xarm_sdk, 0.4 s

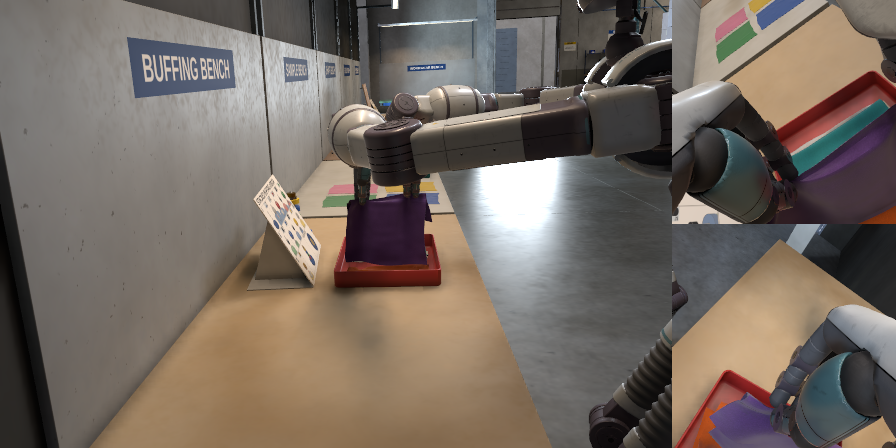R 607 -317 248, -1 -1 -100, -22 98 0, 0, tips 22 51 151, 30 69 154, 6 67 153. L 750 -287 229, 0 0 -100, -21 98 0, 0, tips 21 -52 152, 30 -70 154, 6 -67 152. Base. Camera 272 1367 586, 31 -92 -24, -95 -31 -5
right.set_servo_cartesian([607.4, -316.8, 247.6, -179.7, -0.5, -167.2])
right.set_gripper_position(0)
right.move_thumb(21.6, 51.2, 151.5)
right.move_index(29.5, 68.7, 154.0)
right.move_middle(5.6, 66.7, 152.6)
left.set_servo_cartesian([749.7, -287.1, 229.4, 179.9, 0.3, -167.7])
left.set_gripper_position(0)
left.move_thumb(21.3, -51.8, 151.6)
left.move_index(29.7, -70.1, 154.1)
left.move_middle(5.8, -67.2, 152.4)
base.move(0.0, 0.0, 0.0)

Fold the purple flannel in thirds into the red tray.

right.set_servo_cartesian([613.1, -342.0, 254.3, -179.7, -0.5, -167.3])
right.move_thumb(23.5, 63.7, 146.7)
right.move_index(29.1, 59.4, 150.6)
right.move_middle(5.8, 65.3, 151.9)
left.set_servo_cartesian([755.8, -312.5, 233.8, 179.9, 0.4, -167.6])
left.move_thumb(23.3, -64.3, 147.0)
left.move_index(29.0, -61.1, 150.5)
left.move_middle(6.0, -66.4, 151.6)
base.move(0.0, 0.1, 0.0)
